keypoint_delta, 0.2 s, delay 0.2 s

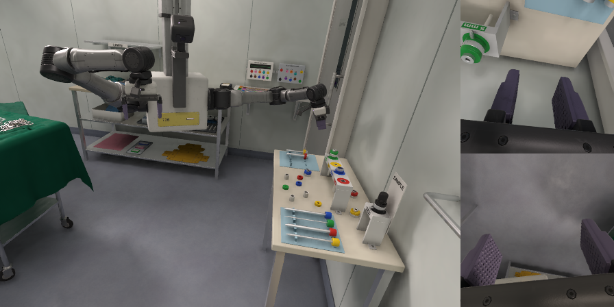R -272 280 850, 0 100 0, -94 0 -33, 94. L 499 420 1285, 33 94 -6, 16 1 99, 42. Base. Camera 1464, 3 43 90, 100 -7 0

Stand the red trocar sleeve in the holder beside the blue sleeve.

R500500500 L536544547430513513430514513
